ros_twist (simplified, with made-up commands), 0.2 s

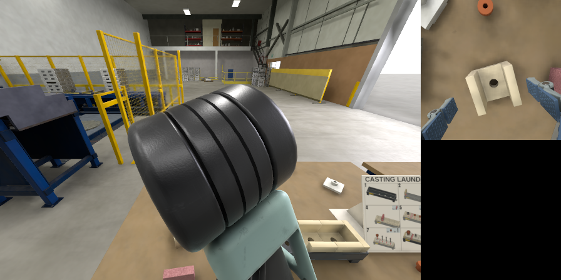R 379 243 120, 0 -1 -100, -91 -42 0, 120. Base. Camera 11 135 652, 89 0 -46, 0 -100 0

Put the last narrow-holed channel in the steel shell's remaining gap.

twist: {linear: {x: -0.025, y: 0.043, z: -0.075}, angular: {x: 0.00, y: -0.02, z: 0.03}}
gripper: {position: 0.120}
cmd_vel: {linear: {x: 0.000, y: 0.000}, angular: {z: 0.00}}
